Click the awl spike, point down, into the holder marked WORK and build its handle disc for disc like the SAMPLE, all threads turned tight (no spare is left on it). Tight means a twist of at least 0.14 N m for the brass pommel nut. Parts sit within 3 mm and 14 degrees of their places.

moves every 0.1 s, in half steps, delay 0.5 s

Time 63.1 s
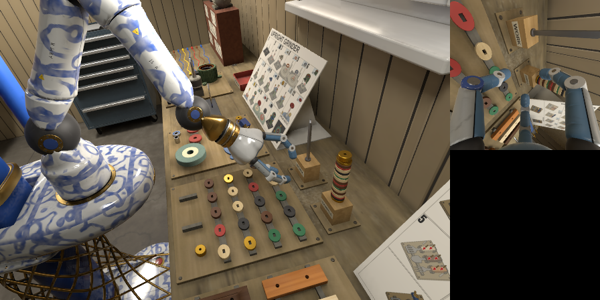C537 R518608369570571492559436450056t500464647i531518647m469518647e430498393

R430500545496456552500e495502460
R429496549502452554500
R438500547505456548500
R455508541506466536500
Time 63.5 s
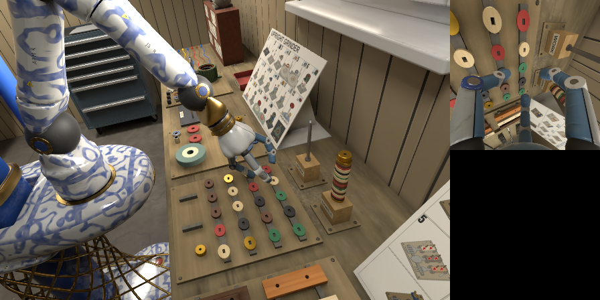C537 R507609371548587490583451472056t500464647i531518647m469518647e423494378

R475516529505478524500
R493536519503488513500
R507554514
R508552508502500500500
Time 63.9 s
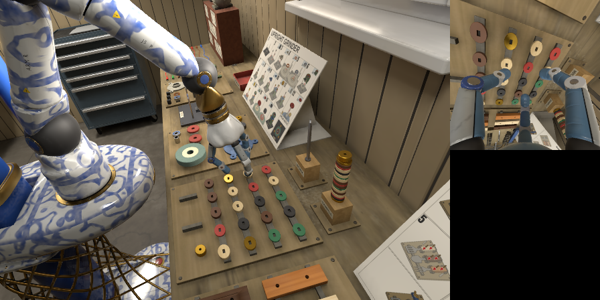C537 R492610379519598495598481500056t500464647i531518647m469518647e421494371

R503540503
R500522500
hold
hold
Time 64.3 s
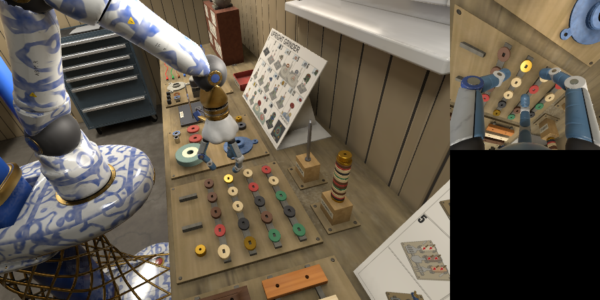C537 R485614386500600499598500518056t500464647i531518647m469518647e427498368

hold
hold
R500510502t500505500i495497500m504497500
R498518501
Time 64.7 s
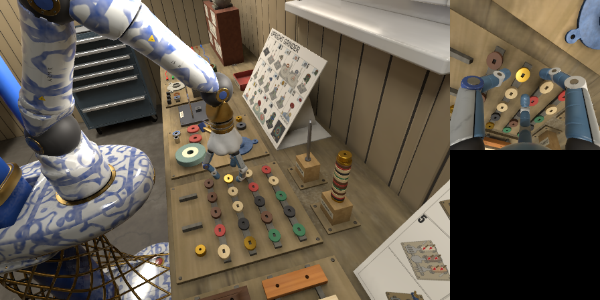C537 R487623387500600500598500518056t500464647i531518647m469518647e434502367

R498520501t500505500m504497500
R500518502t500505500i495497500m505497500
R500514500t500505500i496497500m505498500
R500508500t500505500i495497500m505498500
Rt500505500i495497500m505497500
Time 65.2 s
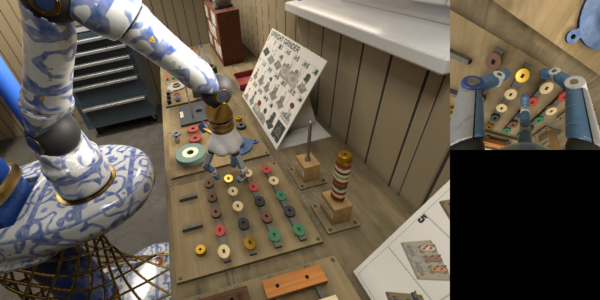C537 R487624387500600500598500518055t500465647i531518647m470518647e435502368

Rt500505500i495498500m504497500
Rt500505500i495498500m504497500
Rt500505500i495497500m505497500
Rt500506500i495497500m505497500
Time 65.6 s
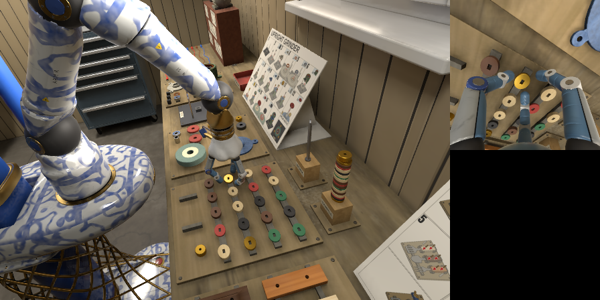C537 R486628387500600500598500518041t500472647i525514647m475514647e437504368

R500498500t500502499i498498499m503499499
R502484500t500505497i494496496m507496496
R504466499t500508496i489494494m511493494
R515444497t500510496i488494494m511493494
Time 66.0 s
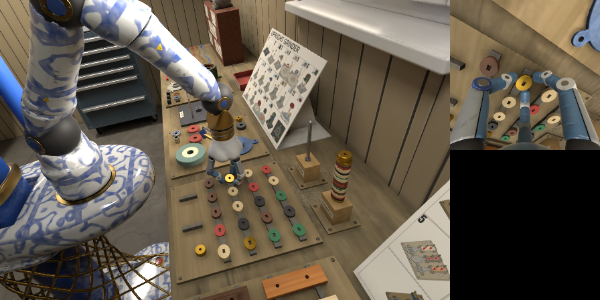C537 R486628388500600500598500518029t500477647i519511647m480511647e437504368

R530430495i489494495
R548424495i490494495
R563424494
R567428493m510493495e510510492
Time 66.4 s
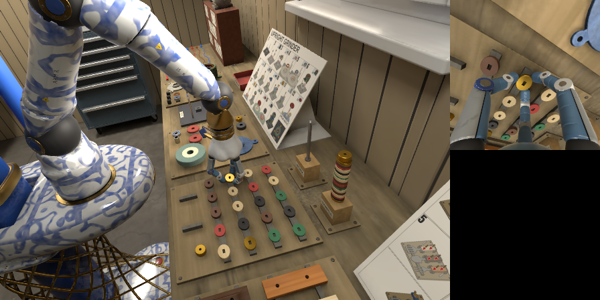C537 R487627388500600500598500518026t500479647i518510647m482511647e436503368

R568428491e516514492
R568428491e522516495
R570428492
R570428492
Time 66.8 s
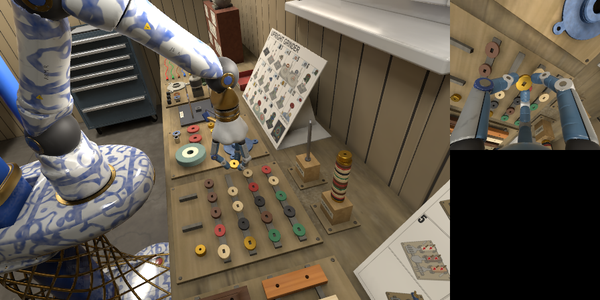C537 R493612387500600500598500518025t500479647i517510646m482511646e431500368

R570428492
R573434495
R579444498
R583464503
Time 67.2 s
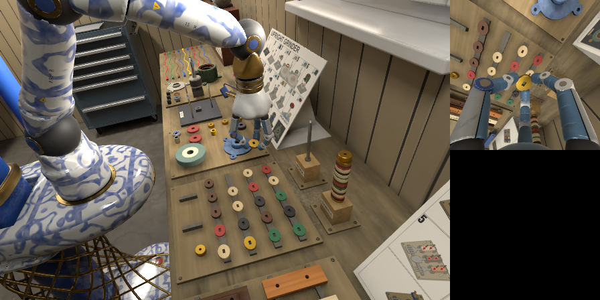C537 R507596385500600500598500518025t500479647i517510646m482511646e435502367

R580488509
R562502508
R541506508t500509496m509492495
R520504503
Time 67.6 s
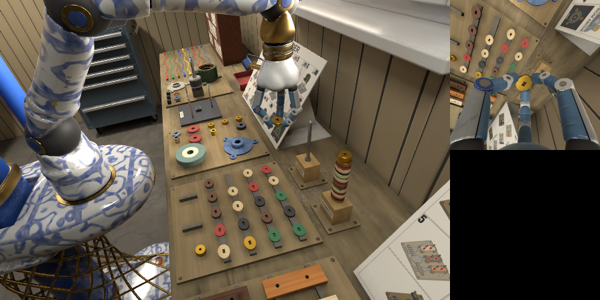C537 R520582384500600500598500518025t500479647i517510646m482511646e443509368

hold
hold
hold
hold
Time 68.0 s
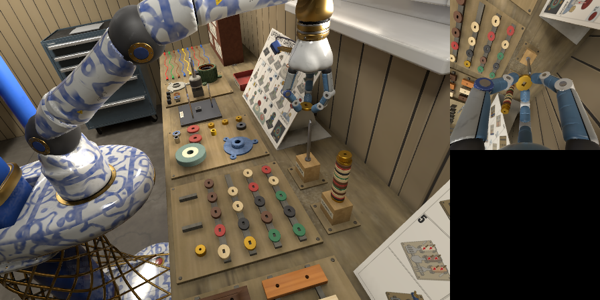C537 R538575385499600501598501518025t500479647i517510646m482511646e459526375

R500510502498500500500
R500520502498498501500
R500526502497498503500i491493496
R500528502
